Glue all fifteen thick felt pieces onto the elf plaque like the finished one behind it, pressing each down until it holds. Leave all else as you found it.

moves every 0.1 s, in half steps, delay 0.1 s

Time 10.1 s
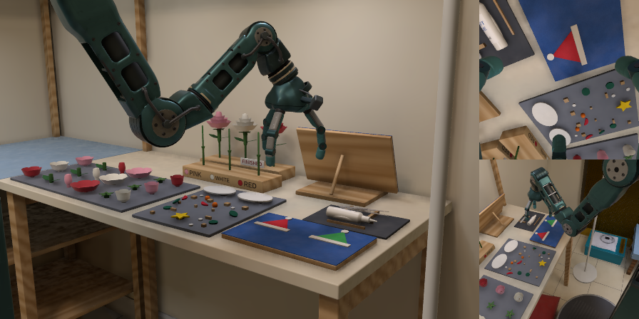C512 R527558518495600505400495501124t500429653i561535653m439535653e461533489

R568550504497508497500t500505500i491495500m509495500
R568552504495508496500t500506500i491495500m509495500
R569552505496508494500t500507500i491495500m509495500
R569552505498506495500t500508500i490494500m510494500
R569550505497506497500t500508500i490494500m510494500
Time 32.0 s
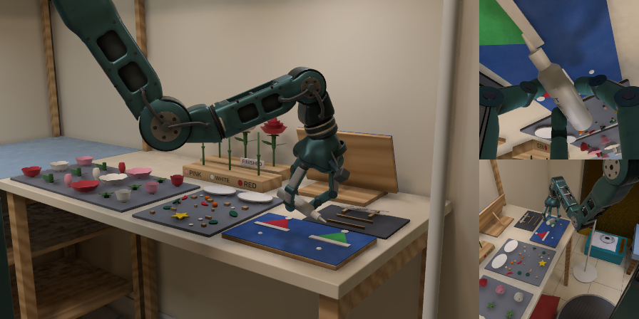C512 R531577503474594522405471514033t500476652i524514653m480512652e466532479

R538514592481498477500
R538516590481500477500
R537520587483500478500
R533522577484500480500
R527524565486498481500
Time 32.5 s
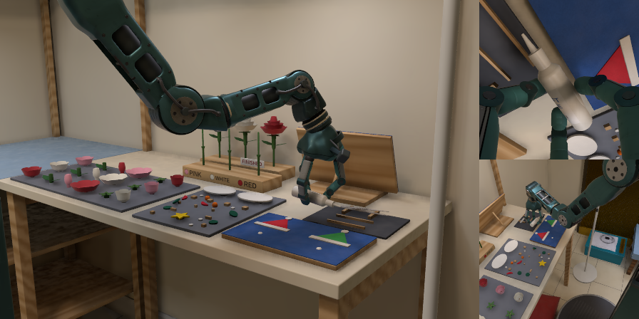C512 R541582525492599506402491516033t500476653i524514653m480512652e469526494

R520522550489498485500
R513518536493500491500
R508508518498500495500
R504502506499500497500
hold
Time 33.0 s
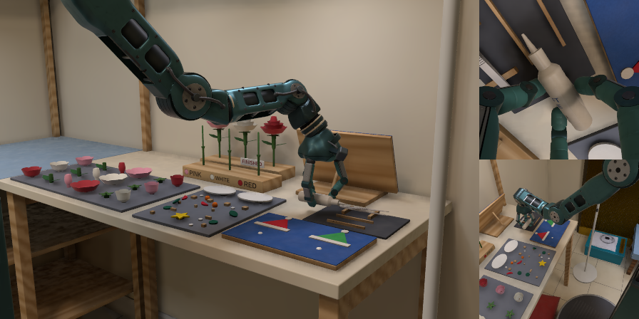C512 R544585533500600500401500515033t500476653i524514653m480512652e471522500

hold
R501512498
R503526497502500501500
R503528497
R503520499
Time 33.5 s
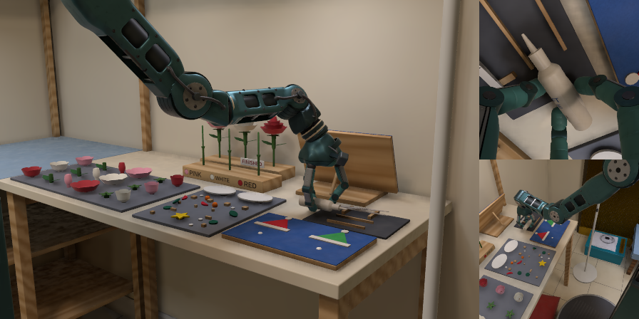C512 R545590532499600501401499515033t500476653i524514653m480512652e472522500

R501514498
R500510500
hold
R500502500
Rt500498500i498499499m499501500
Rt500495500i501501499m496503500
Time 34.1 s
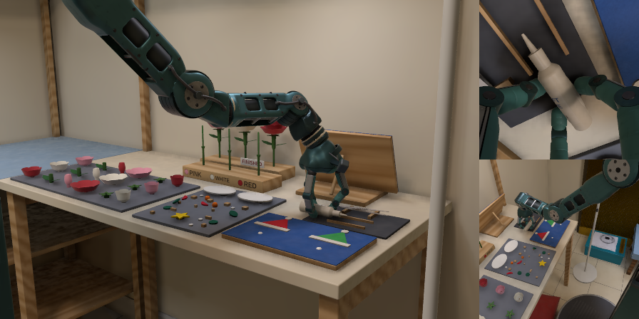C512 R545592532499600501401499515035t500475653i524514653m479512652e473521500

Rt500493500i503502499m494504500
Rm494503500
hold
hold
hold
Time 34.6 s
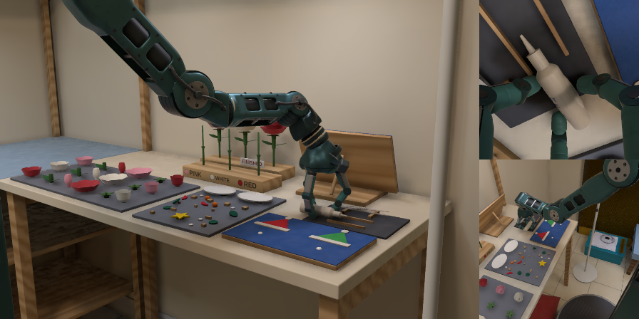C512 R545592532500600501401499515046t500469653i527516652m473516652e473522500

R500494500
R500484500
R497468501
R494452504
R476442520
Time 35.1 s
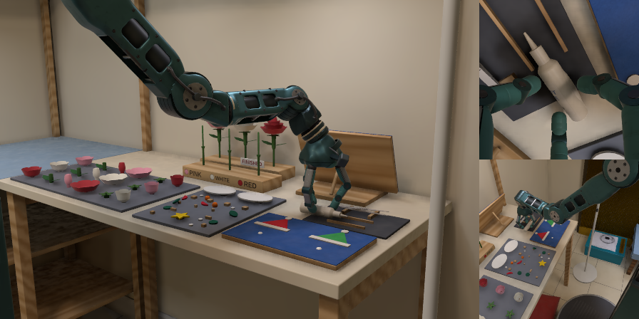C512 R544586533500600501401500515046t500469653i527516652m473516652e471523500

R455440540t500497500i503502500m498501500
R432458560t500492500i507504500m493504500
R421480571498498499500t500487500i512507500m488507500
R412498576t500483500i515508500m485509500
R414504577t500485500i514508500m486508500
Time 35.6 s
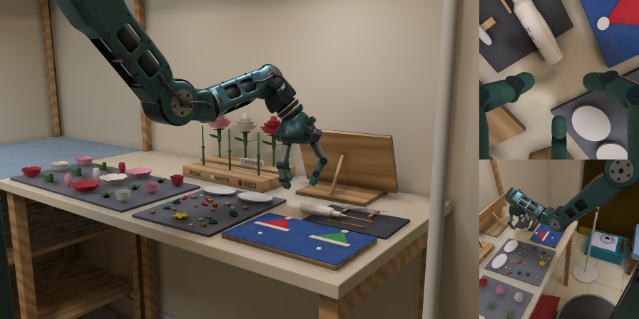C512 R528577547501600500401501515070t500456653i537522652m463522653e462526505

R418510572t500490500
R425514564499498502500
R442514550
R461510536
R482506518
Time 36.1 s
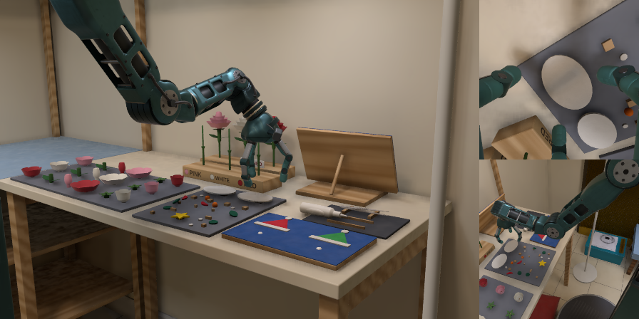C512 R510580563500600499401500514091t500446653i546527652m454527653e454526511

hold
R500500500
hold
R500502500
R500514500
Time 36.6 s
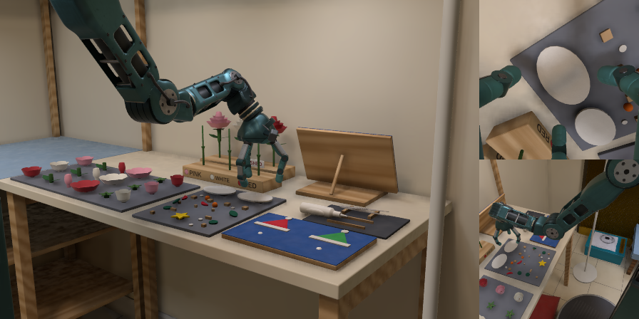C512 R510580563500600500401500514091t500446653i546527652m454527653e454526512

R497524501
R497530501500502500500
R497532501
R499532502
R500530500
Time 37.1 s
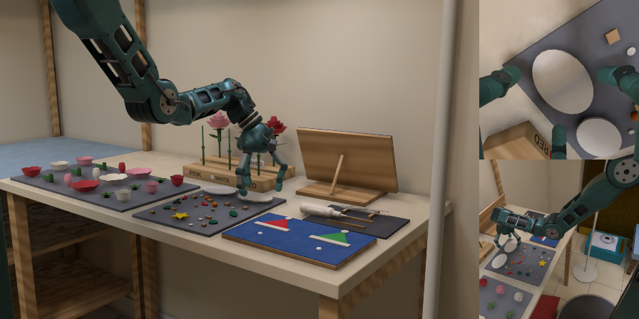C512 R509588563500600499401500514091t500446653i547527652m454527653e454526512

R500522500
R500514500
R500508500
hold
hold
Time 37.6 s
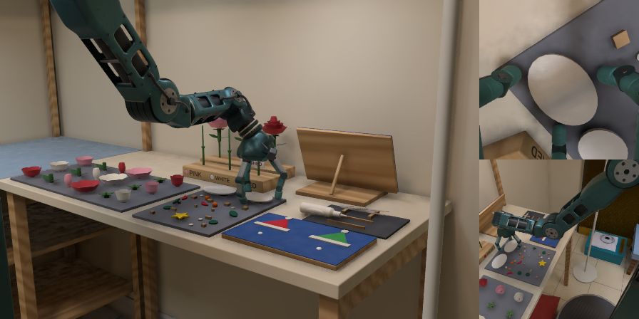C512 R509591563500600500401500514091t500446653i546527652m454527653e454526512

R500500500t500503500i497499500m502499500
Rt500508500i493496500m507496500
Rt500512500i489494500m510494500
Rt500512500i490494500m510494500
Rt500503500i498499500m503499500
Rt500502499i495497499m504498499
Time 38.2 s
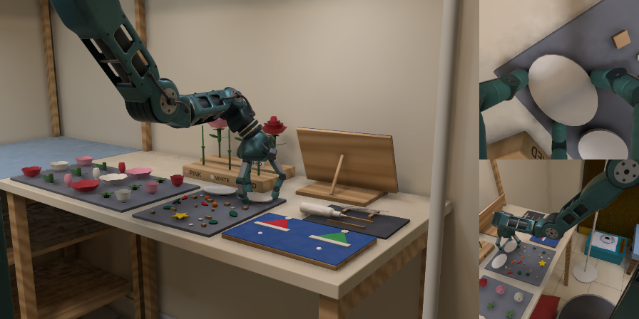C512 R509591563500600500401500514075t500455653i540523653m460523653e454526512

Rt500505498i490495498m509495498
Rt500508498i488493497m511494497
hold
hold
R500480500
R500458496
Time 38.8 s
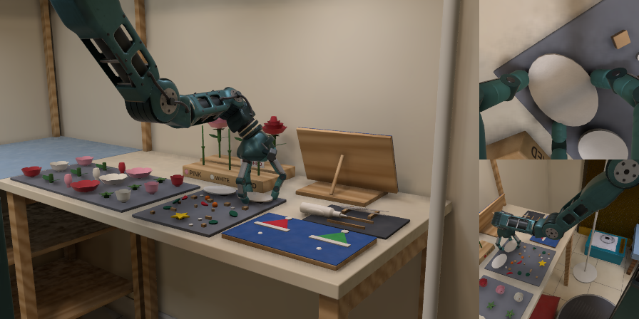C512 R509590563500600500401500514073t500456652i540523652m461522652e454526512

R500438480
R497434455500502500500
R496448427
R493472404
R493490393
